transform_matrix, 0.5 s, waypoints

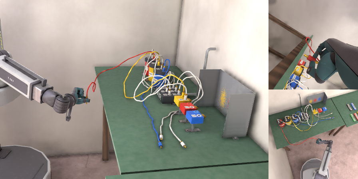R 581 -5 832, 74 65 -17, -66 75 0, 0, tips 19 36 104, 20 58 104, 7 33 70, -8 29 64, -17 31 56. Base. Camera 1000 -1480 1518, -11 92 -38, 99 14 5
matrix: -0.128 -0.659 0.741 0.581 -0.111 0.752 0.650 -0.005 -0.986 0.002 -0.170 0.832; gripper: 0.000; thumb: 0.019 0.036 0.104; index: 0.020 0.058 0.104; middle: 0.007 0.033 0.070; ring: -0.008 0.029 0.064; little: -0.017 0.031 0.056
base: 0.000 0.000 0.000

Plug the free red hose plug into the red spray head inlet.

matrix: -0.134 -0.665 0.735 0.581 -0.105 0.747 0.656 -0.005 -0.985 0.011 -0.170 0.882; gripper: 0.001; thumb: 0.021 0.048 0.097; index: 0.022 0.046 0.096; ring: -0.008 0.029 0.063; little: -0.016 0.031 0.058
base: 0.000 0.000 0.001
